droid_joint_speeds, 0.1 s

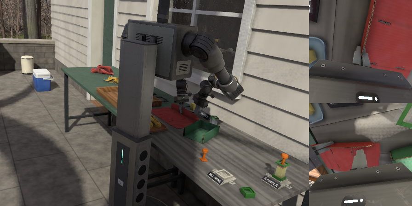R joints 47 13 -67 83 -72 -38 149, 481 -16 84, 11 29 -95, -15 -94 -30, 0. L joints 68 17 -112 63 -47 6 33, 533 144 22, -7 -25 -97, -97 26 0, 2. Torso joints 921. Base. Camera -1098 -1022 724, 71 63 -31, 68 -72 9

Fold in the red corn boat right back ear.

[-0.02, -0.10, 0.04, -0.58, 0.22, 0.22, -0.28, 1.00, 0.00, 0.01, 0.00, 0.03, 0.00, -0.02, 0.01, 1.00, 0.000, 0.000, 0.000, 0.00]
